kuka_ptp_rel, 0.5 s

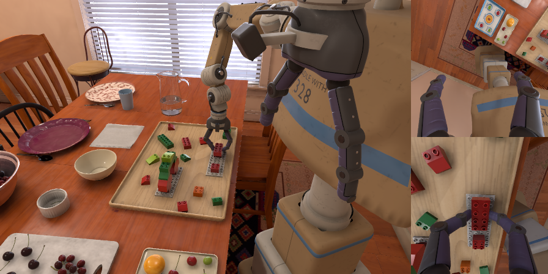R joints 57 88 -119 118 -31 -26 -45, 121 -467 49, 0 0 -100, -87 49 0, 25, tips 0 -20 145, 0 22 146. L joints 167 15 -127 113 -47 62 -82, 280 163 512, 0 0 -100, 0 -100 0, 126, tips 0 75 146, 0 -74 147. Torso joints 576. Base. Camera 468 371 695, -28 -79 -55, -94 34 -1

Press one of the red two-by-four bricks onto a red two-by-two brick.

R: PTP_REL {A1 1.64, A2 2.85, A3 1.96, A4 3.09, A5 -4.21, A6 -0.14, A7 0.41}
R: GRIP(55.9)
R: SET_thumb({thumb_x 0.0, thumb_y -23.1, thumb_z 3.8})
R: SET_index({index_x 0.0, index_y 25.3, index_z 4.5})
L: PTP_REL {A1 0.10, A2 0.28, A3 -0.01, A4 0.32, A5 0.00, A6 -0.12, A7 0.03}
